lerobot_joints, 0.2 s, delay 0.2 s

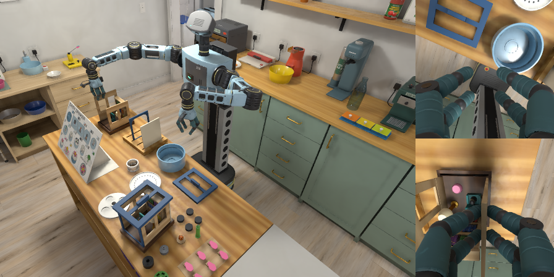R joints 97 49 -103 53 -79 88 -91, 571 -426 210, -4 4 -100, 8 -100 -4, 1, tips 19 -9 131, 19 9 130, -19 8 131, -19 -10 132. L joints 112 70 -101 117 -79 95 -18, 414 282 280, 0 0 -100, 43 -90 0, 28, tips 19 22 131, 19 -22 131, -19 -22 131, -19 22 131. Torso joints 721. Base. Camera 1092 1116 1100, -54 -55 -63, -73 68 4
{"right_j1.pos": 96.9, "right_j2.pos": 48.5, "right_j3.pos": -103.3, "right_j4.pos": 52.7, "right_j5.pos": -79.3, "right_j6.pos": 88.3, "right_j7.pos": -91.5, "right_grip.pos": 1, "right_thumb_x.pos": 19.0, "right_thumb_y.pos": -8.5, "right_thumb_z.pos": 131.2, "right_index_x.pos": 18.6, "right_index_y.pos": 8.8, "right_index_z.pos": 130.5, "right_middle_x.pos": -18.6, "right_middle_y.pos": 7.8, "right_middle_z.pos": 130.6, "right_ring_x.pos": -18.6, "right_ring_y.pos": -9.8, "right_ring_z.pos": 131.5, "left_j1.pos": 111.8, "left_j2.pos": 70.2, "left_j3.pos": -100.9, "left_j4.pos": 117.3, "left_j5.pos": -79.2, "left_j6.pos": 94.9, "left_j7.pos": -17.9, "left_grip.pos": 25, "left_thumb_x.pos": 18.6, "left_thumb_y.pos": 22.4, "left_thumb_z.pos": 131.3, "left_index_x.pos": 18.6, "left_index_y.pos": -22.1, "left_index_z.pos": 131.2, "left_middle_x.pos": -18.6, "left_middle_y.pos": -21.7, "left_middle_z.pos": 131.0, "left_ring_x.pos": -18.6, "left_ring_y.pos": 21.9, "left_ring_z.pos": 131.4, "t1.pos": 720.6, "forward.pos": 0.0, "left.pos": 0.0, "turn_left.pos": 0.0}

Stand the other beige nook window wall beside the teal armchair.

{"right_j1.pos": 96.5, "right_j2.pos": 47.3, "right_j3.pos": -103.4, "right_j4.pos": 50.9, "right_j5.pos": -79.2, "right_j6.pos": 88.8, "right_j7.pos": -92.5, "right_grip.pos": 0, "right_thumb_x.pos": 19.4, "right_thumb_y.pos": -1.8, "right_thumb_z.pos": 128.4, "right_index_x.pos": 18.6, "right_index_y.pos": -0.9, "right_index_z.pos": 126.3, "right_middle_x.pos": -18.6, "right_middle_y.pos": -2.2, "right_middle_z.pos": 126.2, "right_ring_x.pos": -18.6, "right_ring_y.pos": -0.3, "right_ring_z.pos": 127.6, "left_j1.pos": 111.8, "left_j2.pos": 70.2, "left_j3.pos": -100.9, "left_j4.pos": 117.3, "left_j5.pos": -79.2, "left_j6.pos": 94.9, "left_j7.pos": -17.9, "left_grip.pos": 25, "left_thumb_x.pos": 18.6, "left_thumb_y.pos": 21.9, "left_thumb_z.pos": 131.3, "left_index_x.pos": 18.6, "left_index_y.pos": -22.4, "left_index_z.pos": 131.1, "left_middle_x.pos": -18.6, "left_middle_y.pos": -22.1, "left_middle_z.pos": 130.9, "left_ring_x.pos": -18.6, "left_ring_y.pos": 22.7, "left_ring_z.pos": 130.9, "t1.pos": 720.6, "forward.pos": 0.0, "left.pos": -0.2, "turn_left.pos": 0.0}
